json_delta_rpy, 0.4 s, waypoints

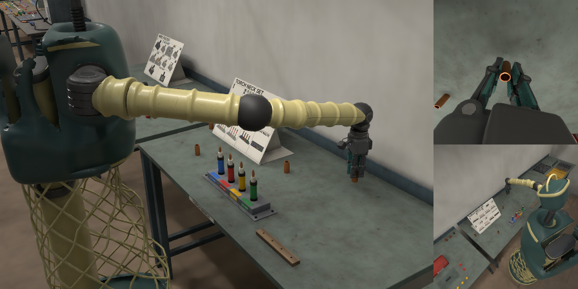R 991 -234 83, 0 0 -100, -9 -100 0, 21. Base. Camera 253 -1682 957, 13 89 -43, 98 -17 -5

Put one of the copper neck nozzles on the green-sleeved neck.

{"arm": {"position": {"x": -13.8, "y": -0.6, "z": 107.3}, "rotation": {"roll": 0.3, "pitch": 0.1, "yaw": 3.2}, "grip": 0.10}}
